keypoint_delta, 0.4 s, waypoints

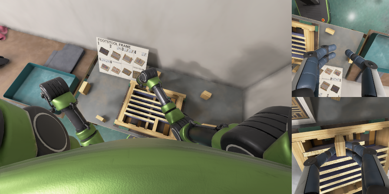R 14 851 407, 26 96 6, 92 -23 -32, 18, tips 0 -17 144, 12 18 146, -12 18 146. L -418 665 215, 0 100 0, -99 0 15, 22, tips 0 21 146, 12 -18 146, -12 -19 147. Base. Head 0 69. Camera 1778, 0 93 36, 100 0 0

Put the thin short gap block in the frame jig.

R507501520503500465476506476t500520491i500480492m500481493 L500500500505500499496500500t500500500i500500500m500500500 B500500500
